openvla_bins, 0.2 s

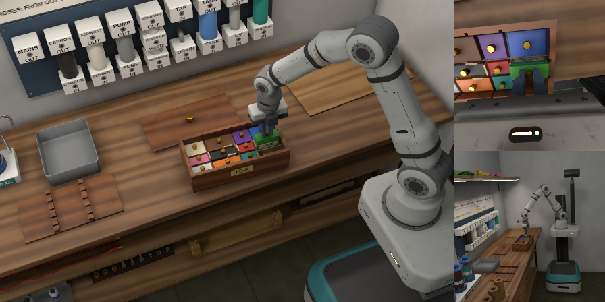R 125 -59 1772, 3 62 78, 95 -25 16, 14. Base. Camera 1463, -3 -62 -78

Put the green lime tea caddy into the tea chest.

128 134 136 128 128 128 15 128 128 128
